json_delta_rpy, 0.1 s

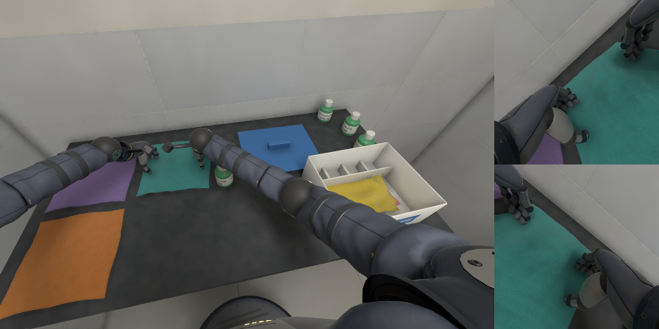R 673 17 15, 1 5 -100, 100 -1 1, 55, tips 15 12 124, 21 82 126, 4 83 125, -13 83 122, -28 85 109. L 700 201 16, 1 -6 -100, -97 26 -3, 56, tips 14 -11 124, 21 -82 125, 4 -82 126, -13 -82 122, -27 -85 110. Base. Head -15 50. Camera 123 -21 606, 62 -17 -77, -26 -97 0

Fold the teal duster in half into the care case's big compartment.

{"right": {"grip": 0.53, "thumb": {"thumb_x": 0.3, "thumb_y": 4.1, "thumb_z": -0.1}, "index": {"index_x": 0.0, "index_y": -4.2, "index_z": -1.0}, "middle": {"middle_x": 0.5, "middle_y": -2.9, "middle_z": -0.3}, "ring": {"ring_x": -0.1, "ring_y": -3.6, "ring_z": 0.0}, "little": {"little_x": -0.1, "little_y": -5.0, "little_z": 0.0}}, "left": {"grip": 0.53, "thumb": {"thumb_x": -0.4, "thumb_y": -4.0, "thumb_z": -0.3}, "index": {"index_x": 0.0, "index_y": 4.2, "index_z": 0.0}, "middle": {"middle_x": 0.0, "middle_y": 5.2, "middle_z": 0.0}, "ring": {"ring_x": 0.0, "ring_y": 4.2, "ring_z": 0.0}, "little": {"little_x": 0.0, "little_y": 3.0, "little_z": 0.0}}}
